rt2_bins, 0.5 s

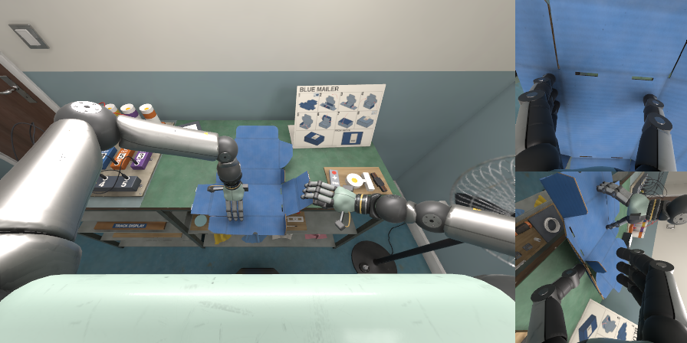R 409 -189 132, 40 79 -46, 10 47 88, 47, tips 0 -34 145, 23 31 146, 0 31 146, -23 31 146. L 446 85 16, 1 -1 -100, 100 -1 1, 126, tips 0 76 145, 23 -74 147, 0 -74 146, -23 -74 147. Base. Head 0 54. Camera 124 -3 683, 58 0 -81, 0 -100 0

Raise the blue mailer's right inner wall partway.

0 134 204 152 110 133 155 164 128 129 128 128 128 128 128 128 128 128 128 128 128 128 128 128 128 128 18 128 128 128 128 128 128 128 128 128 128 128 128 128 128 128 128 128
